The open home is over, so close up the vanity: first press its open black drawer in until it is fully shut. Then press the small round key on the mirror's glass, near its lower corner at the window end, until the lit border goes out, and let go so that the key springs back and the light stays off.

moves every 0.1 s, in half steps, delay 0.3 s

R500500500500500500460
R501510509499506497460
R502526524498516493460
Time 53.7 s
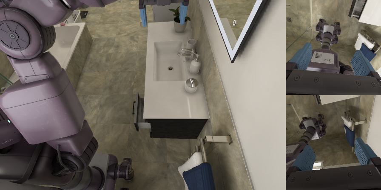C556 R505567357500600500600500495094e427547327 L383580386500600500600500496094e312553343

R506544541496524488500
R509552550494530483500e478536558
R516556553495532479460e479542561
R521556553496530477460e484546565
R526556550494530476460e491552567
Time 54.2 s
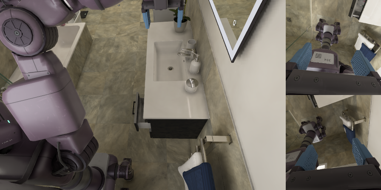C556 R506575365509600496597491479068e424553336 L383580386500600500600500496094e312553343

R532556551494530476460e498556566
R538554553495528474464e505560564
R541552550493526474500e511564562
R546550548491524473500e516568560
R551548547492522471500e524568556
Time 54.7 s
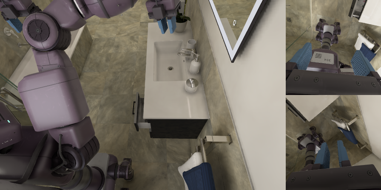C556 R514590379528595486583469454007e422567354 L383580386500600500600500496094e311553343

R557548547492522469500
R560548544491520469500
R563548543491518469500
R567546543489516466500
R569548543489514466500
